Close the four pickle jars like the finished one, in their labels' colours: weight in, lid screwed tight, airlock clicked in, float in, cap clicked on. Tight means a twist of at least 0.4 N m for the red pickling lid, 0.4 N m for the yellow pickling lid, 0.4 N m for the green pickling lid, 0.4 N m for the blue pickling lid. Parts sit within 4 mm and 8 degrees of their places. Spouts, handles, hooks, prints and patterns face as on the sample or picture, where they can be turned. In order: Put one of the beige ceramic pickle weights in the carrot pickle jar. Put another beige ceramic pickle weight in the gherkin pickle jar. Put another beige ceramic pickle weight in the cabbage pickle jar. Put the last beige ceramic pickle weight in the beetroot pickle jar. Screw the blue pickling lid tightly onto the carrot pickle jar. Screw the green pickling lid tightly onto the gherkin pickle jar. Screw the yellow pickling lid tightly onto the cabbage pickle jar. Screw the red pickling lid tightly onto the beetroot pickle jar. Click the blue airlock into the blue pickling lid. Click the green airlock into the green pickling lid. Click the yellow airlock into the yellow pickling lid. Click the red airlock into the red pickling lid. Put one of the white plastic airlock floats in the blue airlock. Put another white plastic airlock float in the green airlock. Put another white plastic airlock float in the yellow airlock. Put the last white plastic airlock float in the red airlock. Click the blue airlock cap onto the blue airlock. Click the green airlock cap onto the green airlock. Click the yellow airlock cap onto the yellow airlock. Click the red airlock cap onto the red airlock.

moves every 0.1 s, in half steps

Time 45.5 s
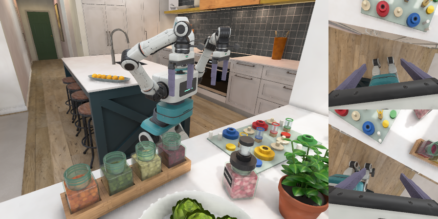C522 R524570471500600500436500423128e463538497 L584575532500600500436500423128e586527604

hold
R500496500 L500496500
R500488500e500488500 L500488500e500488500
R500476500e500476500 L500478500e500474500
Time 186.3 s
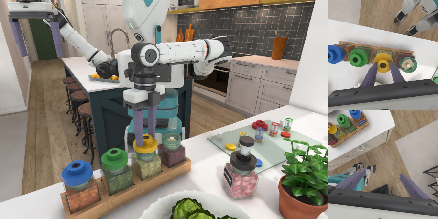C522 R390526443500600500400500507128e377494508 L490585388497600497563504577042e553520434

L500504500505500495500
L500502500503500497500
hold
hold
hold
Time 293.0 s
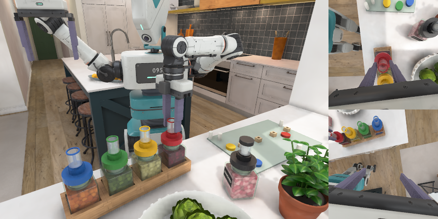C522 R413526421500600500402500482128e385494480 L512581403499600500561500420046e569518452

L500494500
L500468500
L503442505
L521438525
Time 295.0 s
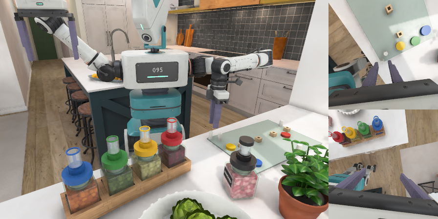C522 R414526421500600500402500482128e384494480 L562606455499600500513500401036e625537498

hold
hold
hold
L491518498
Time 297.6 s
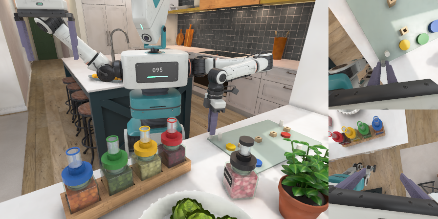C522 R413526421500600500402500482128e384494480 L560615455500600500514500401017e624540494

L500474500
L501446498e498476507
L509428485e496468507
L516422473e495470503
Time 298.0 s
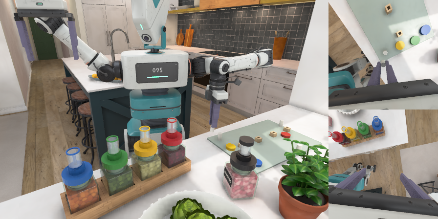C522 R413526421500600500402500482128e384494480 L561603453500600500514500401017e624536495

L526426456e493476496
L534434441e491480488
L538436434e490480484
L540438434e487478481
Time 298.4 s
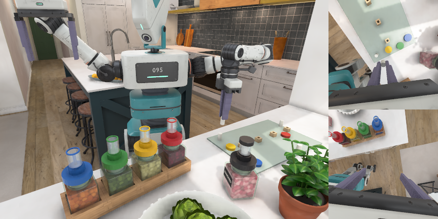C522 R413526421500600500402500482128e384494480 L569588440499600501514501401017e622531493

L538438434
L538438434
L539438436
L539438436
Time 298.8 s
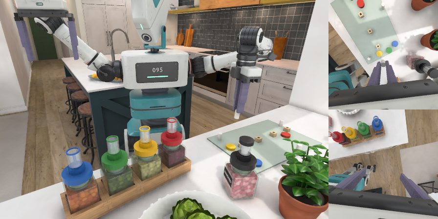C522 R413526421500600500402500482128e384494480 L577574426499600501514501401017e617526487

L537440436
L535442437e464470466
L531450446e464462474
L525462460e471466483
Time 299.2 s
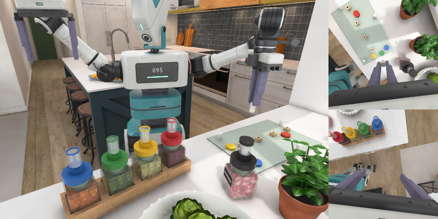C522 R413526421500600500402500482128e384494480 L584562413500600501514501401017e610520480

L515480478
hold
hold
hold
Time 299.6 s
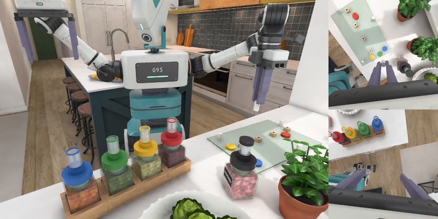C522 R413526421500600500402500482128e384494480 L585560411500600500514500401017e608517478

hold
B500500495
B500500486
B500500477
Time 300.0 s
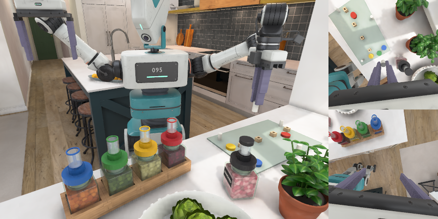C522 R411526423500600500401500485128e384494482 L582560409500600500511500401017e607517476

R498500501e506494507 B500500468
R498500501 L498500499 B500500459
B500500450
R496500501 B500500443
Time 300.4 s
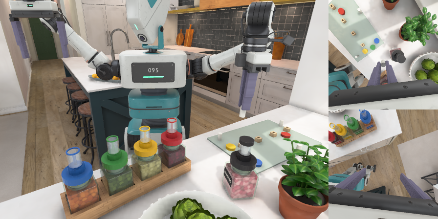C522 R400526433500600500400500496128e380493496 L569560399500600500500500400017e600517462

L498498501 B500500438
L498498501 B500500432
R501500502 B500500427
B500500424
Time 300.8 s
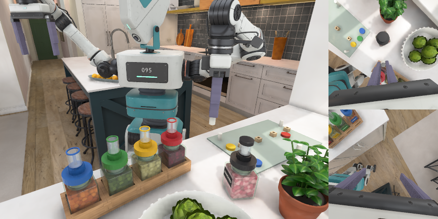C522 R381526457500600500402500520128e377493520 L537560384500600500476500403017e585517441

B500500422
L500500500 B500500421
B500500421
B500500423
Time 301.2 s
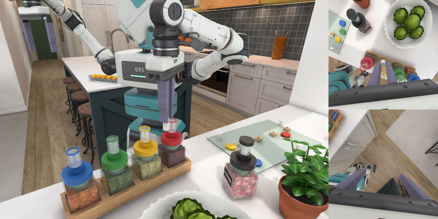C522 R369526485500600500410500543128e380493547 L502560377500600500453500412017e562517420

L500500500499502502500 B500500425
B500500429
L500500500500500500500 B500500433
L500500500 B500500439
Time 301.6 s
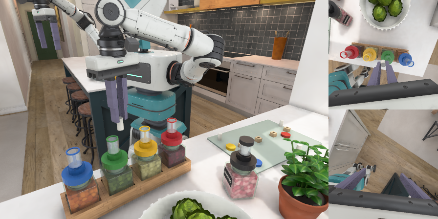C522 R364526509500600500420500559128e388494571 L474560377500600500436500423017e538517407

B500500446
L502500499 B500500453
B500500461
R501500498 L502500499 B500500470
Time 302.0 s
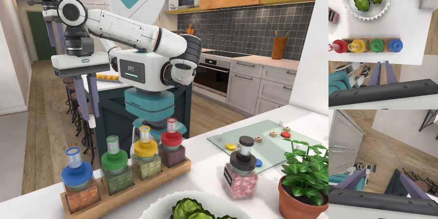C522 R363526530500600500430500572128e397493586 L451560382500600500425500434017e521517401

B500500479
B500500489
R499498498e491506498 L504500499
hold
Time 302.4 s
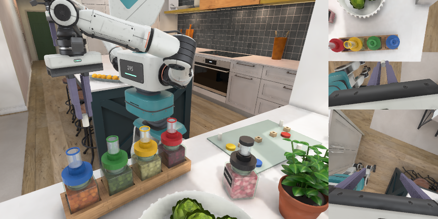C522 R364525533500600500432500574128e399494589 L447560383500600500423500436017e516517399

hold
L498500501
hold
hold
hold
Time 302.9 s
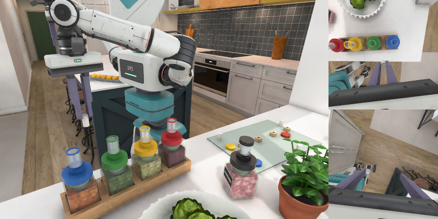C522 R364525533500600500432500574128e398494589 L447560383500600500423500436017e516518399

L507500471
L513500441
L518502419
L521500408
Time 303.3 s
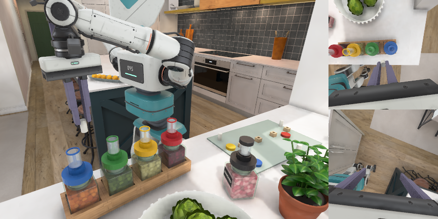C522 R364525533500600500432500573128e398494589 L450560372500600501423500436017e514519399

L523500405
L520500410
L516500426
L510500446
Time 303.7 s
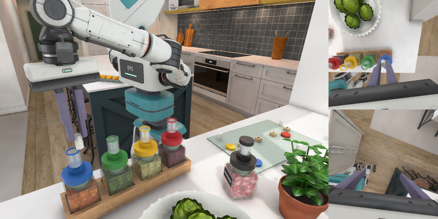C522 R364525533500600500432500573128e398494589 L454560353500600501423501436017e505520400

L505500472
hold
hold
hold
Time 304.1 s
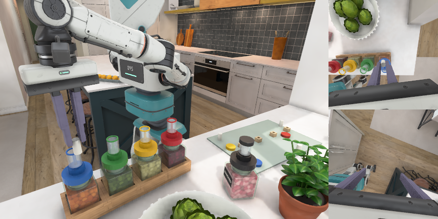C522 R364525533500600500432500573128e398494589 L454560349500600500423500436017e501520401

L479500522
L462504543
L462514545
L472524536
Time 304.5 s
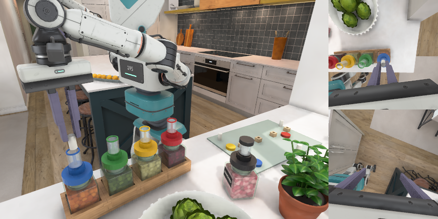C522 R364525533500600500432500573128e398494589 L449561355500600500423500436017e503520400

L484528519
L495528505
L499528502
L500526500
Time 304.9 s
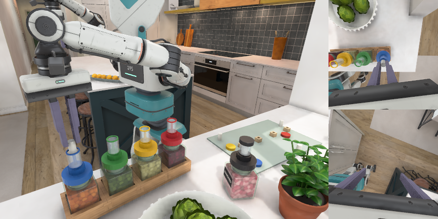C522 R364525533500600500432500573128e398494589 L446567359500600500423500436017e506523399

L500524500
L500524500
L500516500
hold
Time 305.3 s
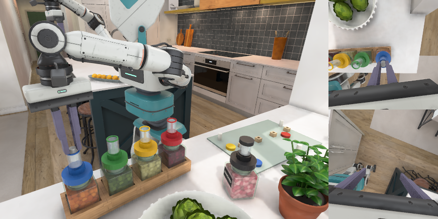C522 R364525533500600500432500573128e398494589 L446573359500600500423500436017e508525397

hold
hold
L500498500500500500511
hold
L500500500
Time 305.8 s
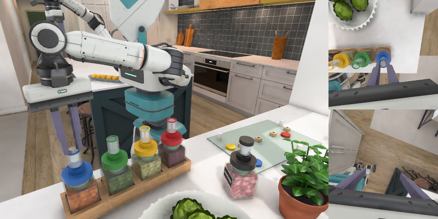C522 R364525533500600500432500573128e398494589 L446572359500600500423500436028e508525397

hold
hold
hold
L499490504
L498470515e500480508
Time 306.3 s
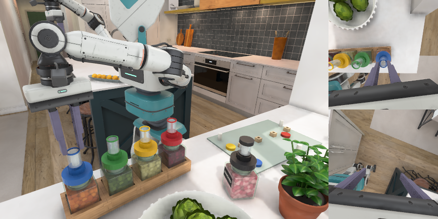C522 R364525533500600500432500573128e398494589 L446572359500600500423500436028e508525398

L492466539
L485482570
L484498581
L486500572
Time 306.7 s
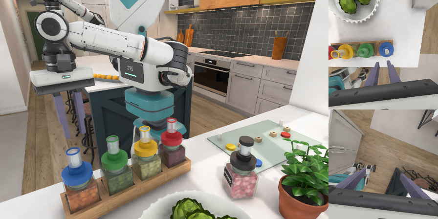C522 R364525533500600500432500573128e398494589 L444567372500600499423500436028e511521398

L490500550
L495500522
L499500504
hold
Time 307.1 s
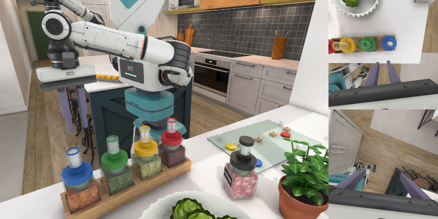C522 R364525533500600500432500574128e398494589 L443567379500600500423500436028e512521398

hold
B500500502
B500500509
B500500518
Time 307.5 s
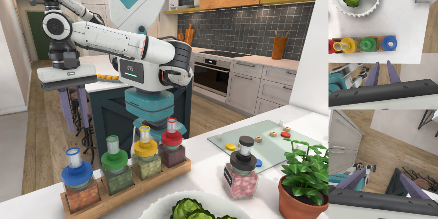C522 R364525532500600500431500573128e398494588 L444567378500600500424500435028e514521399

B500500528
Re510492497 L502500499 B500500536
R499500498 L502500499 B500500545
B500500552
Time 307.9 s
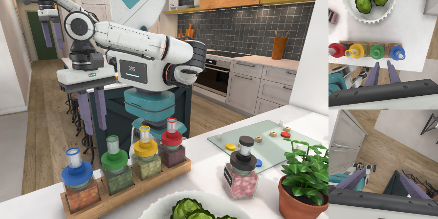C522 R363525518500600500424500565128e392493578 L460567374500600500431500427028e527521402

R501500498 L502500499 B500500559
L502500499 B500500565
B500500570
B500500574
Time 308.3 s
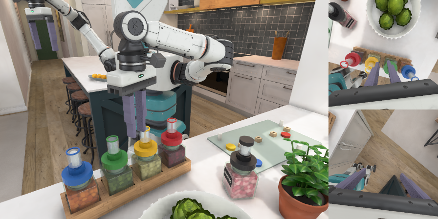C522 R367526493500600500413500549128e383493557 L490567371500600500447500415028e550521411

B500500577
B500500579
B500500579
B500500579
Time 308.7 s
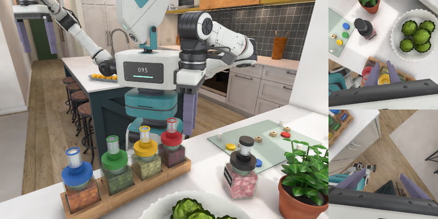C522 R377526464500600500403500526128e378493530 L527567375500600500469500405028e575521429

B500500577
B500500574
B500500570
B500500565
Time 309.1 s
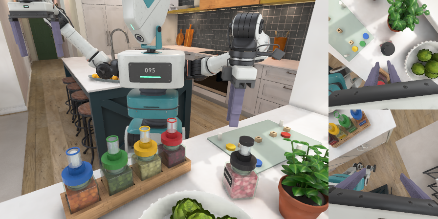C522 R394525439500600500400500503128e379493504 L559567388500600500492500400028e594521451

B500500559
B500500553
B500500545
R498500501 B500500537
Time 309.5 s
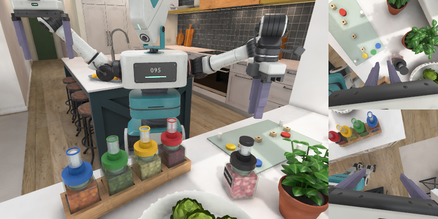C522 R407525426500600500401500488128e384493486 L579567400500600500507500400028e605521469

L498500499 B500500528
B500500519
R498500501 B500500509
Re492508494 L498500499
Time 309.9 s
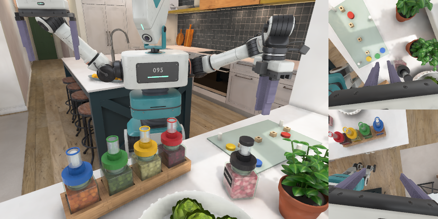C522 R415525419500600500402500480128e386493479 L588567407500600500515500401028e607521476

R498500501
hold
hold
L499504504500500500508
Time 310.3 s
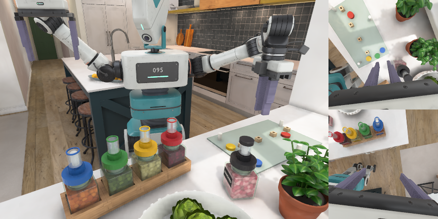C522 R415525420500600500402500481128e385494479 L587567406500600500514500401028e607521476

L492520523
L483540546
L480556565
L477564576
